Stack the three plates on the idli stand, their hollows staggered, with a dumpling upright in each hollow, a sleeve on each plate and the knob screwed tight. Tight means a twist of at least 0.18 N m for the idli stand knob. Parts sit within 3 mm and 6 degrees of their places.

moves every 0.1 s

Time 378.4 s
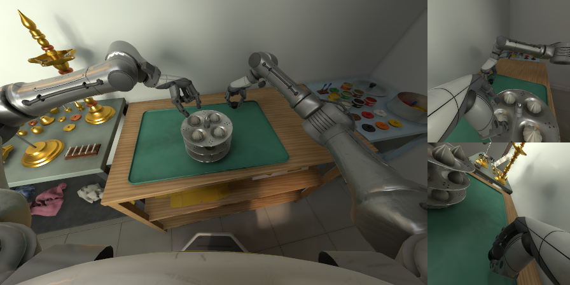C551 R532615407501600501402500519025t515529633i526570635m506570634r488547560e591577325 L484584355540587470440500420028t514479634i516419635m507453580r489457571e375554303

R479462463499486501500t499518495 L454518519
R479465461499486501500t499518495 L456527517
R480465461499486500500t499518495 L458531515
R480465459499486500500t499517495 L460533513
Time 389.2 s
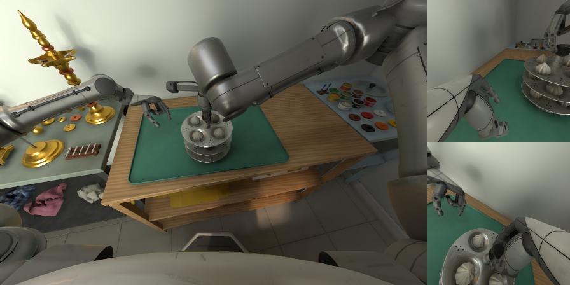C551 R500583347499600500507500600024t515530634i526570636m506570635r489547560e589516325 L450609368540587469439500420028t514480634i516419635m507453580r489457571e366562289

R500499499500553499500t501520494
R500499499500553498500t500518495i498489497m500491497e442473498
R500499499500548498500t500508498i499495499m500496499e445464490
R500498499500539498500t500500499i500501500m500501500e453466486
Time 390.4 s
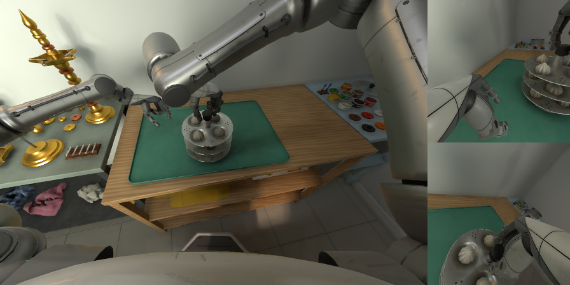C551 R499583347500600500576500565040t514523634i526579636m507578635r489545566e562501322 L450609368540586470439500420028t514480634i516419635m507453580r489457571e367562289

R502500499500468500500r500499505e525501501
R502499498500456500500r500498504
R502498498500449500500r500499503
R502499498500447501500e554513498
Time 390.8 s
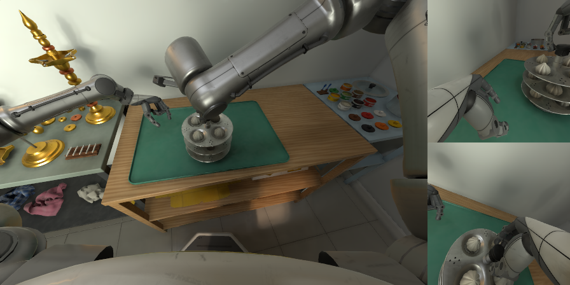C551 R500583347501600500523500597039t514523634i526578636m507578635r489543571e576503322 L450609368540587470439500420028t514480634i516419635m507453580r489457571e367562290

R502500499500447501500
R502500499500447501500
R501499499500446501500e552518490
R501499499500446501500
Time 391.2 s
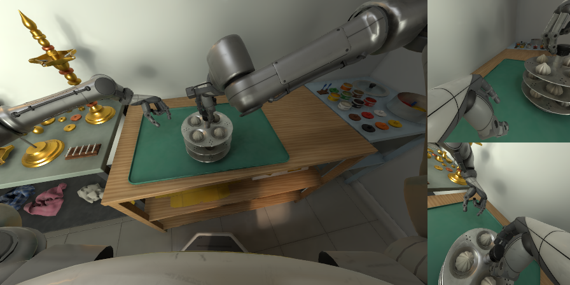C551 R499583346502600500450501587039t514523634i526578636m507578635r489544571e596509319 L450609368540587469439500420028t514480634i516419635m507453580r489457571e366562289

R502498499500449501500
R502498499499453502500e518498490
R501499500499456502500
R501498501499459501500e499496499
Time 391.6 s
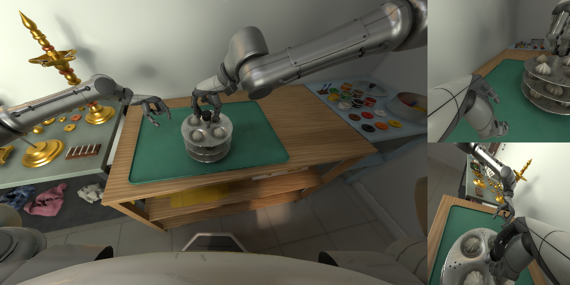C551 R500584346501600500407501537039t514523634i526578636m507578635r489544571e605508315 L450609368540587470439500420028t514480634i516419635m507453580r489457571e366562289

R500498501500461501500e501523510
R500498500500459501500e501547519
R502500499499453500500
R502499499499448500500
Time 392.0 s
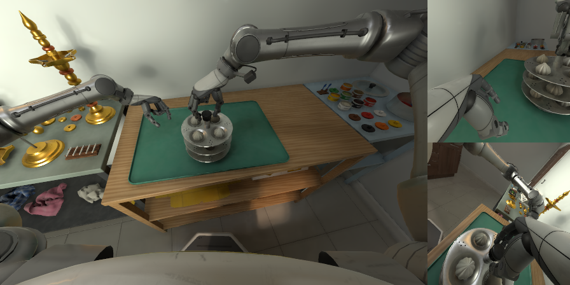C551 R500584347501600501403501477039t514523634i526578636m507578635r489544571e605521320 L450610368540587470439500420028t514480634i516419635m507453580r489457571e366562289

R499498498499446500500
R499499498499446500500e456529522
R500499499499447499500
R501499499500450499500t500502500i500496500m500497500
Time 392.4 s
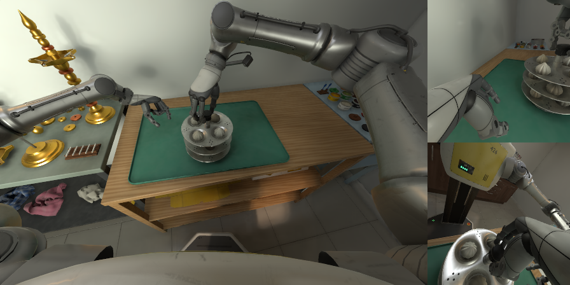C551 R500583347499600500445500417039t514523634i526578636m507578635r489544571e590533329 L450609368540587470439500420028t514480634i516419635m507453580r489457571e366562289

R501499499500457499500t501506500i500494500m500494500e454506511
R501500499500469499500t501509500i500494500m500491500
R501499499500484498500t501504500i500494500m500495500
Rt500498500i500495500m500495500
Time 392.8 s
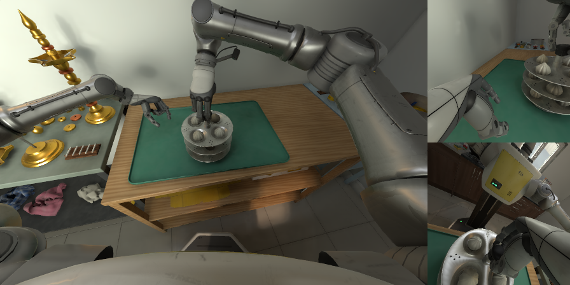C551 R500583347499600499479499402027t515528634i526571636m506571635r489544571e578535332 L450609368540587469439500420028t514480634i516419635m507453580r489457571e367562289

Rt500506499i499497499m500498499r500500499
R502499499501505499500t501515496i498494497m500495497r500500497
R502500499501516500500t502523494i498491497m500492496
R502499499501530500500t502521494r500500497
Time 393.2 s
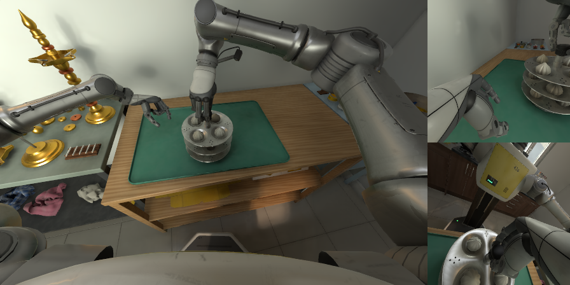C551 R500583347500600500465500406024t515530634i526570635m507570634r489544569e580535331 L450609368540586469439500420028t514480634i516419635m507453580r489457571e367562289

R502499499500542500500t502520494i499490497m500491497r500500497e537492491
R501499498500550500500t501520494r500500497
R501499498501553501500t501520494r500501497
R502499498501553501500t501520494r500501497e542477480
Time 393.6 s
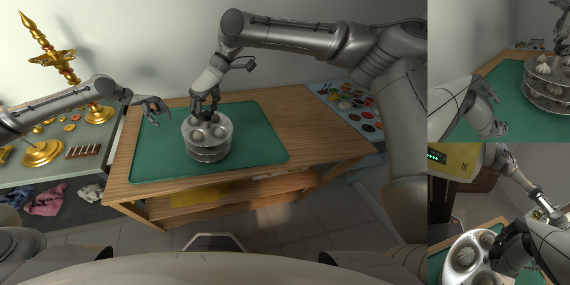C551 R500583347501600500413501451024t515530634i526570635m507569635r489544565e596530326 L450609368540586469439500420028t514480634i516419635m507453580r489457571e366562289

R502499498501553501500t501520494r500501497
R501499498501552501500t501520494r500501497e523458477
R501499498501548501500t501520494e509453479
R501499498501543501500t501520494r500501498
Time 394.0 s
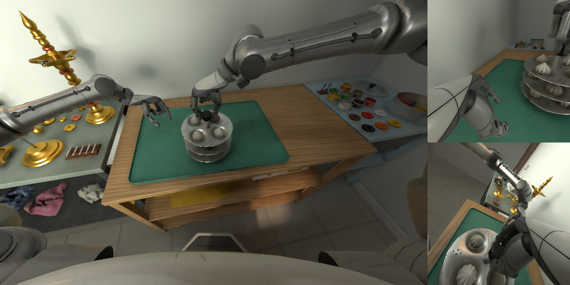C551 R500584347501600500402501519024t515530634i526570635m507570635r489545561e606514318 L450609368540586469439500420028t514480634i516419635m507453580r489457571e366562289

R501499497500542501500t501520494r500501499e498478491
R501499497500543501500t501520494r500501499
R500499497501545500500t501520494
R500499498501549500500t501519494e478501511
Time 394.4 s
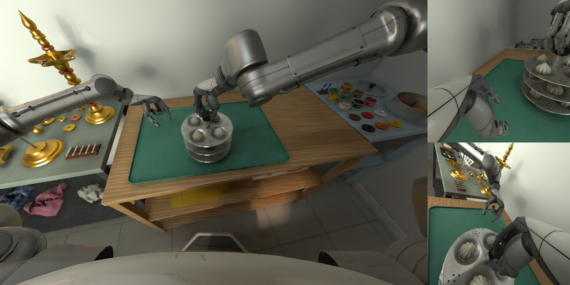C551 R500583347500600499431501573024t515530634i526570635m507570635r489547560e604509316 L450609368540586469439500420028t514480634i516419635m507453580r489457571e366562289

R499499498501552500500t501519494
R499499498501553500500t501519494
R499499498501554499500t501519494e447485511
R499499499500554499500t501519494
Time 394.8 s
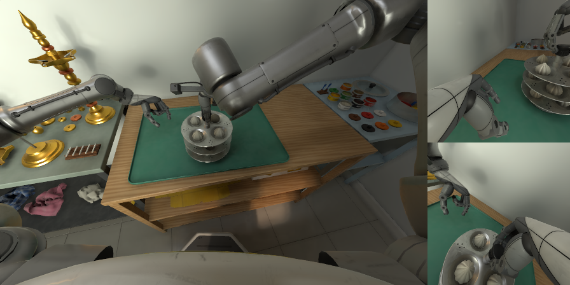C551 R500583347499600500499500600024t515530634i526570635m507570635r489547560e589506321 L450609368540587469439500420028t514480634i516419635m507453580r489457571e366562289

R499499499500554499500t501519494e440483504
R499498499500553499500t501520495i498490498
R500498499501550498500t500512497i499494499m500494498
R500499499500543498500t500502500i500499500m500499500
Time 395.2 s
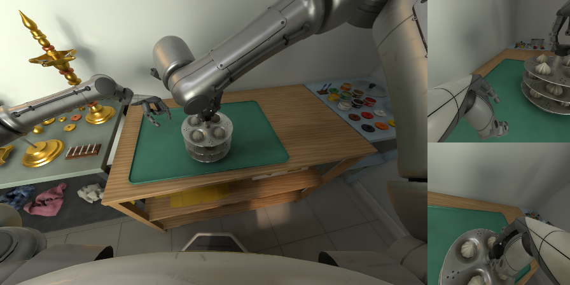C551 R500583347500600500565500576024t515530634i526570635m507570635r489547560e568501322 L450609368540587470439500420028t514480634i516419635m507453580r489457571e367562290

R500499499500531499500t500500499i500500499m500501500
R500499499500516500500t500499500i500501500
hold
R501499498500501499500t500499500i500501500m500501500
